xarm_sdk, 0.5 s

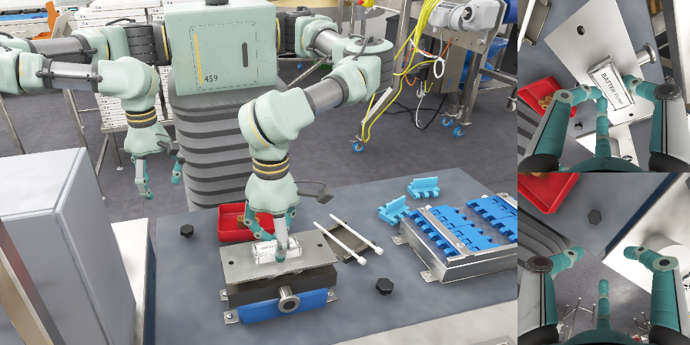R 323 -211 145, 0 0 -100, 14 -99 0, 67, tips 0 -41 147, 36 20 146, -36 21 147. L 563 2 131, 0 1 -100, 100 1 0, 24, tips 0 39 146, 6 -8 142, -8 -8 142. Base. Camera 1060 -120 590, -84 17 -52, 22 97 -4
right.set_servo_cartesian([322.9, -210.8, 145.3, 179.9, 0.0, 8.1])
right.set_gripper_position(401)
right.move_thumb(0.0, -41.3, 146.8)
right.move_index(35.8, 20.4, 146.4)
right.move_middle(-36.3, 20.9, 146.9)
left.set_servo_cartesian([563.4, 2.1, 130.7, 179.8, -0.7, 90.3])
left.set_gripper_position(143)
left.move_thumb(0.0, 38.9, 146.1)
left.move_index(6.4, -7.7, 142.0)
left.move_middle(-7.8, -7.8, 142.0)
base.move(0.0, 0.0, 0.0)

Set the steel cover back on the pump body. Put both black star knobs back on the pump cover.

right.set_servo_cartesian([322.9, -210.4, 145.9, 179.9, 0.0, 8.1])
right.set_gripper_position(402)
right.move_thumb(0.0, -41.4, 146.8)
right.move_index(35.8, 20.6, 146.3)
right.move_middle(-36.3, 21.1, 146.8)
left.set_servo_cartesian([564.6, 1.7, 122.3, 181.5, -0.4, 89.8])
left.set_gripper_position(52)
left.move_thumb(0.0, 6.4, 132.2)
left.move_index(6.5, 11.9, 135.9)
left.move_middle(-6.6, 11.7, 135.0)
